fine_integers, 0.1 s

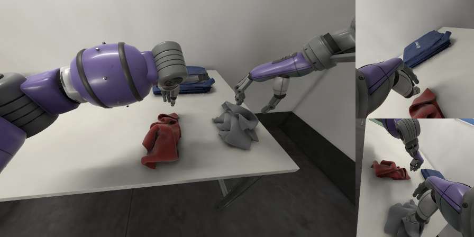R 458 -246 962, 0 0 -100, 70 71 0, 50, tips 15 14 124, 21 79 126, 4 79 125, -13 80 121. L 597 -25 893, 13 -1 -99, -99 -7 -13, 8, tips 15 -36 124, 21 -58 126, 4 -58 125, -13 -58 122. Base. Head -6 43. Camera 207 -8 1162, 73 -7 -68, -10 -100 0
45799,-24570,96190,-11954,-29010,19,4977,1493,1425,12432,2092,7910,12558,397,7895,12529,-1261,8028,12139,59712,-2492,89319,-22341,20778,-1552,750,1461,-3556,12411,2109,-5847,12550,404,-5766,12526,-1253,-5821,12165,0,0,0,-989,7506

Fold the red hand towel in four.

45803,-24568,96165,-11953,-29009,14,4952,1508,1471,12441,2090,7976,12558,394,7839,12529,-1267,8095,12135,59890,-2527,88767,-23057,20345,-1234,1767,1468,-3172,12473,2120,-6205,12552,401,-6185,12587,-1253,-6221,12170,24,-8,0,-996,7517
